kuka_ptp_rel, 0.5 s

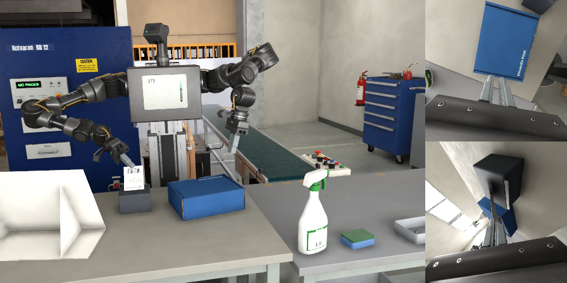R joints 67 60 -102 132 -2 -35 9, 479 -165 188, 61 59 -52, -64 -2 -77, 0. L joints 113 29 -125 87 -53 26 -107, 608 228 259, 5 -24 -97, -98 -21 0, 13. Torso joints 699. Base. Camera 1981 -54 626, -96 15 -23, 16 99 -3

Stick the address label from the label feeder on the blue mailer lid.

R: PTP_REL {A1 10.48, A2 0.75, A3 1.93, A4 2.71, A5 -7.99, A6 -0.53, A7 8.62}
R: GRIP(0.0)
L: PTP_REL {A1 0.05, A2 0.00, A3 0.06, A4 0.21, A5 -0.03, A6 -0.14, A7 0.17}
SET_base({forward -0.2, left 0.0, turn_left -0.04})
